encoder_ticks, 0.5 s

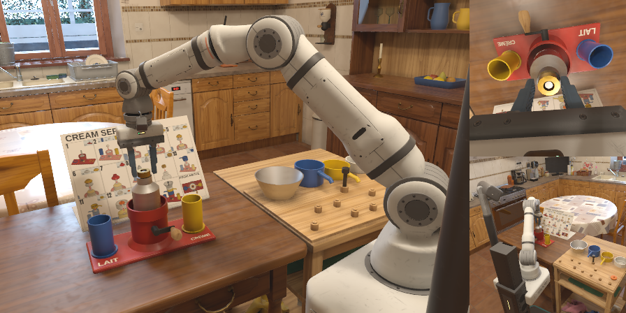R joints -27 40 71 0 69 -139, 633 294 218, -1 0 -100, 24 97 0, 40. Torso joints 486. Base. Camera -256 676 582, 75 -57 -33, -61 -79 -3
1740,2504,2854,2054,2838,465,40,486,0,0,2048

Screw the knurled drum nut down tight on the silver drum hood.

1741,2503,2856,2054,2836,431,0,486,0,0,2048
